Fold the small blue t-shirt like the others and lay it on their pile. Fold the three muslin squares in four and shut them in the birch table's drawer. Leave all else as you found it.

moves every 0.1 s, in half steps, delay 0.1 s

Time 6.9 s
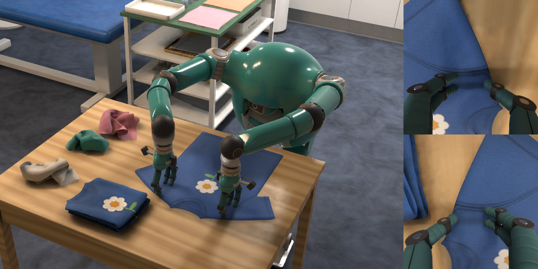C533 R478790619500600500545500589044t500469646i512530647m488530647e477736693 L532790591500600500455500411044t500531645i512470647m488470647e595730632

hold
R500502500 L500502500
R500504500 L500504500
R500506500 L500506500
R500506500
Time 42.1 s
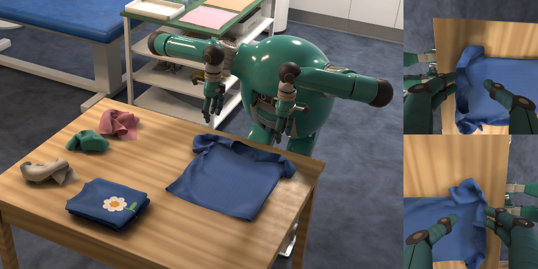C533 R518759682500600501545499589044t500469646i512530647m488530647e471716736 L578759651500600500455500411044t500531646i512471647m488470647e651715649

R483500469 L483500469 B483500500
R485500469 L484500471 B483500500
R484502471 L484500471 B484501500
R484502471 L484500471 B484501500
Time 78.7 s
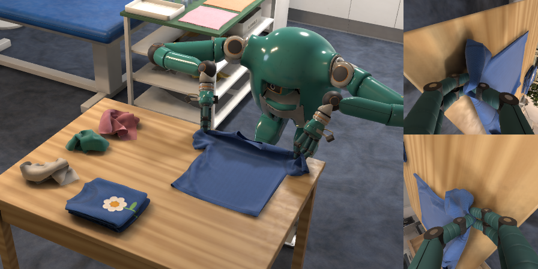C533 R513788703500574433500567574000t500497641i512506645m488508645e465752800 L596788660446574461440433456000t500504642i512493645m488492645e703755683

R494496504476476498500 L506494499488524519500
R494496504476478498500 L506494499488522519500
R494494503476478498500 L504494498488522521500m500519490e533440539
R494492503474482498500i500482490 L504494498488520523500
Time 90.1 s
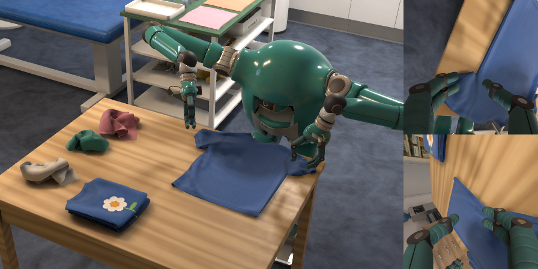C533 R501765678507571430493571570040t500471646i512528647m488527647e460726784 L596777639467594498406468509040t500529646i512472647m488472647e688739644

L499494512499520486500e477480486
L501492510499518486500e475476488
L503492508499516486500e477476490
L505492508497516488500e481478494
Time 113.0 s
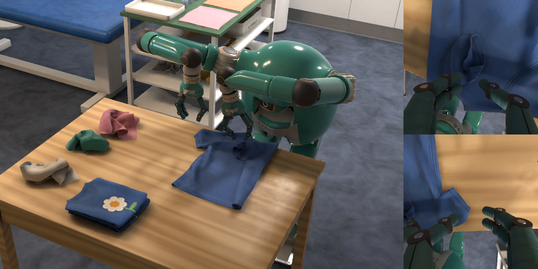C533 R500769696500600500411501545040t500471646i512528647m488527647e457722755 L545779683524596487406526524029t500523646i512478647m488478646e593716648

L498486500m500499500
hold
hold
hold
L499494484500502504500t500501500i500499500m500499500
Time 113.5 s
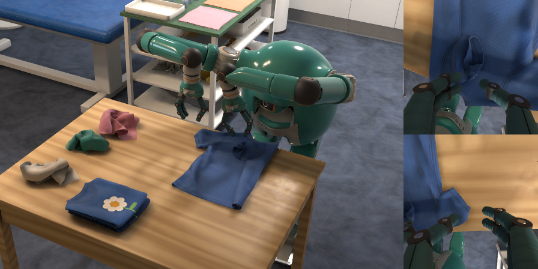C533 R500769696500600500411501545040t500471646i512528647m488527647e457722755 L545778683523597488406525524030t500524646i512477647m488477647e593715648

L499486466503504506500t500502500i500498500m500498500
L501480446507506509500
L500476432509506513500t500502500i500498500m500498500
L500476424509506515500t500502500
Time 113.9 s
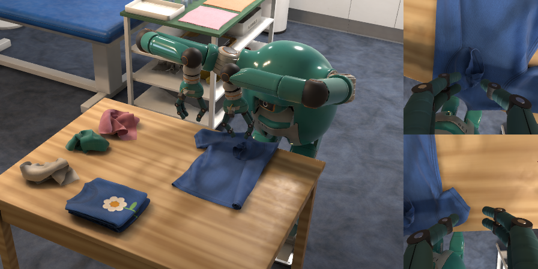C533 R500769696500600499411501545040t500471646i512528647m488527647e457722755 L545774672516598492406518528034t500526646i512475647m488475647e601716642

L497478422507508515500t500503500i500498500m500498500
L497482422507508513500i500498500m500498500
L498484424507508513500i500498500m500498500
L496490424507508513500i500498500m500498500e540512480
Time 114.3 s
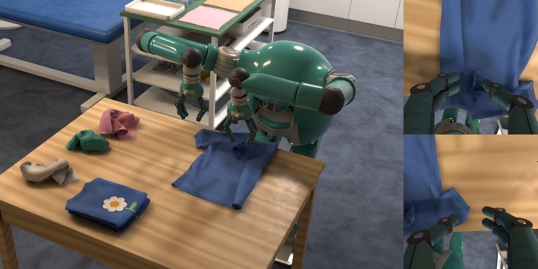C533 R500769696500600499411501545040t500471646i512528647m488527647e457722755 L544769656505600497406506535038t500529646i512473647m488473647e612718636

L493496422505506510500t500501500e529508487
L494500424503506506500
L492502424i500499500m500499500
L491500422500504500500
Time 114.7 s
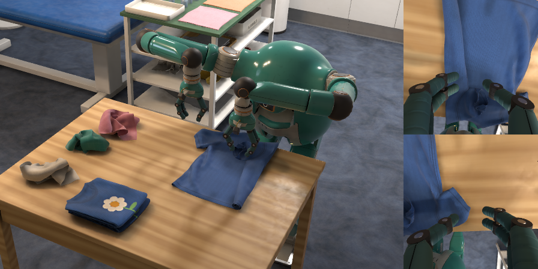C533 R500769696500600500411501545040t500471646i512528647m488527647e457722755 L543769639500600500408500539041t500529646i512472647m488472647e617721634

L491502422500504500500t500501500
L490504425500504500500
L490504425498504500500i500499500m500499500
L487506423498504500500
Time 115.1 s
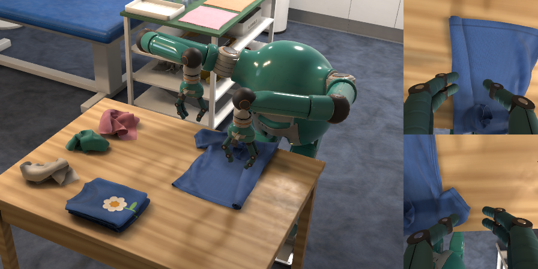C533 R500769696500600500411500545040t500471646i512528647m488527647e457722755 L541769623500600500409500541042t500530646i512471647m488471647e613723635

L487508423498504500500t500501500
L485510423498504500500
L486512425498504500500
L489512439
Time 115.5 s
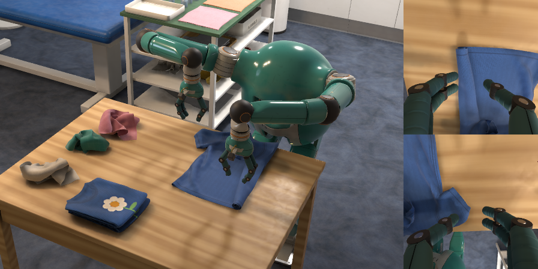C533 R500769696500600500411500545040t500471646i512528647m488527647e457722755 L538771606500600500410500544043t500531646i512471647m488471647e604726637

L492508455498502502500
L496504476
hold
L498500500
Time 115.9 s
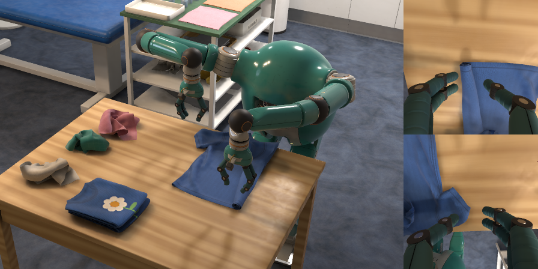C533 R500769696500600500411500545040t500471646i512528647m488527647e457722755 L537773600500600500411500545043t500531646i512471647m488471647e600727640

hold
hold
L506510501500504498500
L512522503500508498500
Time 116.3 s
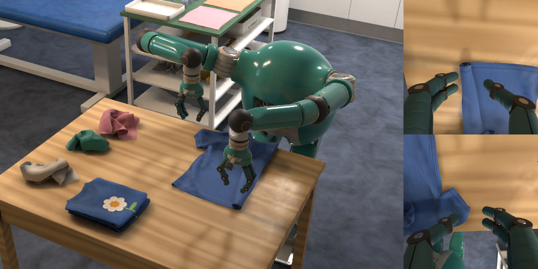C533 R500769696500600500411501545040t500471646i512528647m488527647e457722755 L537773600500600499411500546043t500531646i512471647m488471647e600728639

L516534505502512500500
L518538504502516500500t500499500i500501500m500501500
L514540503502514500500
L508538501500512500500t500498500
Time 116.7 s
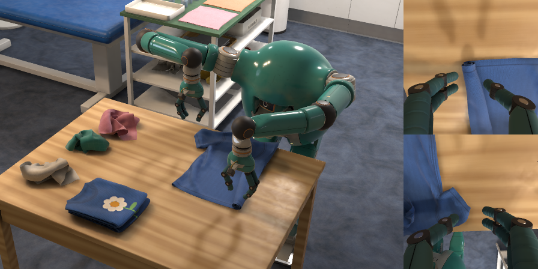C533 R500769696500600500411501545040t500471646i512528647m488527647e457722755 L541781601501600500416500555042t500530646i512471647m488471647e606731635

L504536500t500499500
L502532500t500499500
L502522500t500494498i500505499m500505499
L502510500t500498500i500503500m500503500
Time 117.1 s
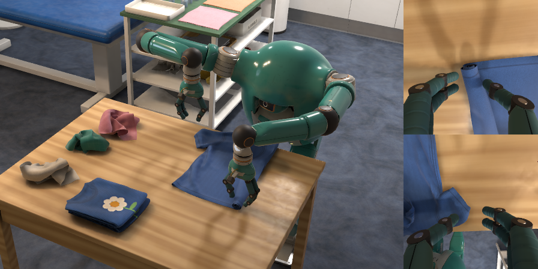C533 R500769696500600500411501545040t500471646i512528647m488527647e457722755 L541788601501600500418501557039t500528645i512472647m488472647e608735634

Lt500493498i500505499m500505499
Lt500501500i500499500m500500501
Lt500499500i500502500m500502500
Lt500497500i500503500m500503500
L502500498t500499501i500502500m500502500
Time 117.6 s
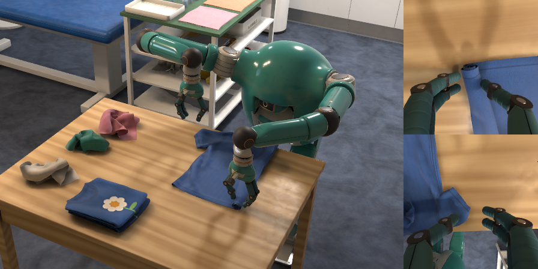C533 R500769696500600500411501545040t500471646i512528647m488527647e457722755 L542788601501600500418500557031t500524645i512476646m488476647e608735634

Lt500494499i500505499m500506499
Lt500502500i500499500m500499500
Lt500499500i500502500m500501500
Lt500497500i500502500m500503500
Lt500488497i500508498m500509498
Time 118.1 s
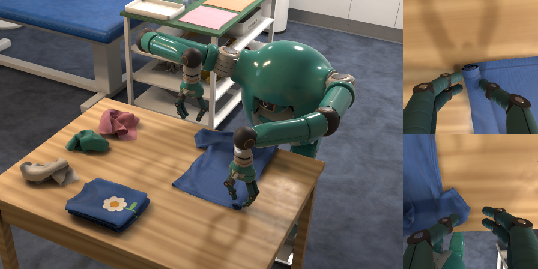C533 R500769696500600500411501545040t500471646i512528647m488527647e457722755 L542788601501600500418500557027t500522645i512479646m488479646e608735634

Lt500481493i500514496m500515495
Lt500480491i500516494m500516494
L502500500t500487494i500512496
Lt500492497i500508498m500508498
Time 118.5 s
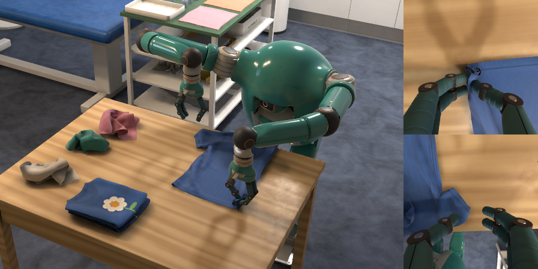C533 R500769696500600500411501545040t500471646i512528647m488527647e457722755 L542788601501600500418500557000t500507640i512489643m488490643e608735634

Li500508498
L502502498t500488495i500511496m500511496
Lt500482490i500516493m500516493
Lt500481489i500517492m500517492
